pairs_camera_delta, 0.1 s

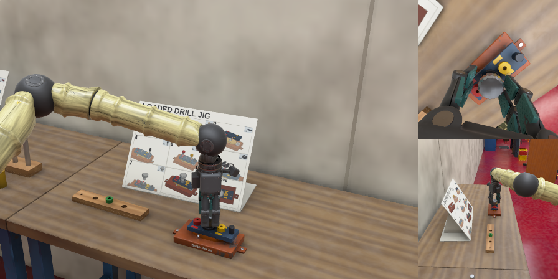R -2 211 1445, -2 91 41, 10 41 -90, 54. Base. Camera 875, 2 -91 -41

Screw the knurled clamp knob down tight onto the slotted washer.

position x=+1 y=-1 z=-3 | base forward=+0 left=+0 turn_left=+0.0
